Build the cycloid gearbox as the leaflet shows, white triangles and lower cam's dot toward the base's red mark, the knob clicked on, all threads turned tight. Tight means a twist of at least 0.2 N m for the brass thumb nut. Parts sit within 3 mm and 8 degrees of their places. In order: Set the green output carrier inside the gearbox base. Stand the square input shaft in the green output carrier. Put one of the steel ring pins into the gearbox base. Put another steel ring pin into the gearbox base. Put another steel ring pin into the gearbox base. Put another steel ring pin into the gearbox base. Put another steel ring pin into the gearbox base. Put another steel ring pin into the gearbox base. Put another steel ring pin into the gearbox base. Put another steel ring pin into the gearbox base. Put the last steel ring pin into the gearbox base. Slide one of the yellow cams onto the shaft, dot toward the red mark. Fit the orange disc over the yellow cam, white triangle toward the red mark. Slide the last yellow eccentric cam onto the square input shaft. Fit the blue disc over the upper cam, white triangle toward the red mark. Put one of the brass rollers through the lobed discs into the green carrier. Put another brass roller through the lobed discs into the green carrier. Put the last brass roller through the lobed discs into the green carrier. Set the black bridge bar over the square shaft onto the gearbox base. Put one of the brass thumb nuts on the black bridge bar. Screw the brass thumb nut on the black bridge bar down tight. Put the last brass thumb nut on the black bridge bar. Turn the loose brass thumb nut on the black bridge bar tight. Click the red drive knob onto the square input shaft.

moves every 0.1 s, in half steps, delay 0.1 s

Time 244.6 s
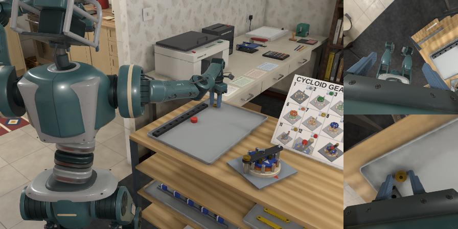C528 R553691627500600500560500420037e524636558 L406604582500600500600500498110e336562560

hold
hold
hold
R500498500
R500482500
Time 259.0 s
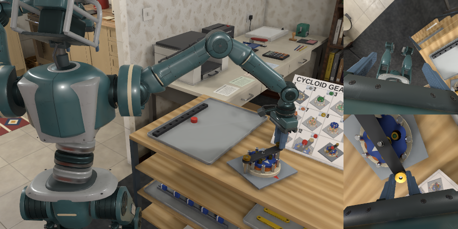C528 R599675511499600500475500597026e537578514 L406604582500600500600500498110e336562560

R500498498500500498510
R500498498500500498509
hold
hold
R500502502500492502500
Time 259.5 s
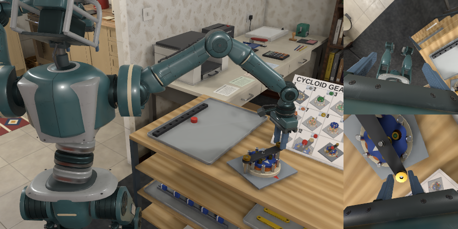C528 R599675511500600500475500597035e537578514 L406604582500600500600500498110e336562560

R500502500500450502500
R500500500500408500500
R500500500500390500500
R500500500498386502500
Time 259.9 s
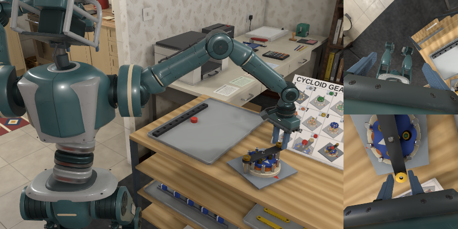C528 R599675511500600500442500581035e537578511 L406604582500600500600500498110e336562560

R500500500498386502500
R500500500500386500500
R498500500502386500500
R500500500500386502500
